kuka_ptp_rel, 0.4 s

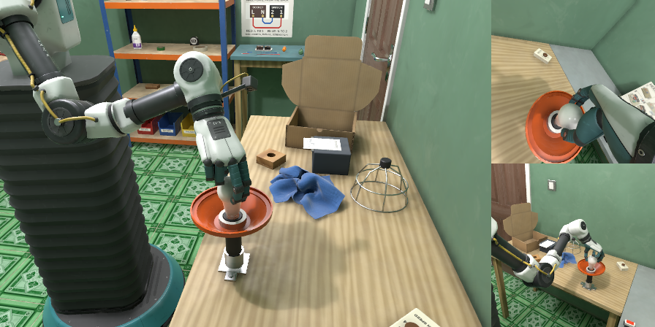R joints 25 25 86 -9 -93 59, 496 -487 199, 0 0 -100, 38 -92 0, 49, tips 16 15 124, 24 79 125, 7 79 125, -10 41 57, -21 40 52. Torso joints 448. Base. Camera 497 -1055 574, 4 87 -49, 100 -6 -1

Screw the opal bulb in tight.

PTP_REL {A1 2.71, A2 -1.99, A3 -3.79, A4 -4.50, A5 -3.25, A6 6.34}
GRIP(49.2)
SET_thumb({thumb_x -1.2, thumb_y -18.0, thumb_z 2.3})
SET_index({index_x 1.3, index_y 11.6, index_z 1.2})
SET_middle({middle_x 0.3, middle_y 11.4, middle_z 2.1})
SET_ring({ring_x -0.4, ring_y -0.5, ring_z 0.9})
